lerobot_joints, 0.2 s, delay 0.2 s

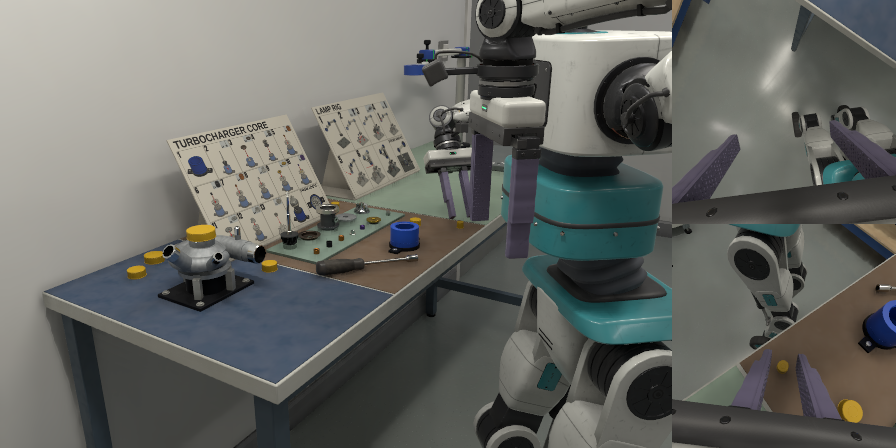R joints 98 132 -118 109 -72 88 -121, 103 -450 40, -6 57 -82, 100 10 -1, 35. L joints -10 121 33 139 -55 79 -122, 268 259 250, 0 0 -100, 0 -100 0, 128. Torso joints 386. Base. Camera 524 954 502, -7 -94 -32, -100 8 -3
{"right_j1.pos": 97.9, "right_j2.pos": 131.9, "right_j3.pos": -118.1, "right_j4.pos": 108.9, "right_j5.pos": -71.6, "right_j6.pos": 88.1, "right_j7.pos": -121.0, "right_grip.pos": 27, "left_j1.pos": -10.2, "left_j2.pos": 120.7, "left_j3.pos": 32.8, "left_j4.pos": 139.5, "left_j5.pos": -55.2, "left_j6.pos": 79.5, "left_j7.pos": -122.1, "left_grip.pos": 100, "t1.pos": 385.7, "forward.pos": 0.0, "left.pos": 0.0, "turn_left.pos": 0.0}

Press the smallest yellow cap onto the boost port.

{"right_j1.pos": 98.8, "right_j2.pos": 130.8, "right_j3.pos": -122.1, "right_j4.pos": 107.4, "right_j5.pos": -72.6, "right_j6.pos": 85.1, "right_j7.pos": -122.9, "right_grip.pos": 27, "left_j1.pos": -10.3, "left_j2.pos": 120.7, "left_j3.pos": 32.8, "left_j4.pos": 139.5, "left_j5.pos": -55.2, "left_j6.pos": 79.5, "left_j7.pos": -122.1, "left_grip.pos": 100, "t1.pos": 385.7, "forward.pos": -0.1, "left.pos": 0.0, "turn_left.pos": 0.0}
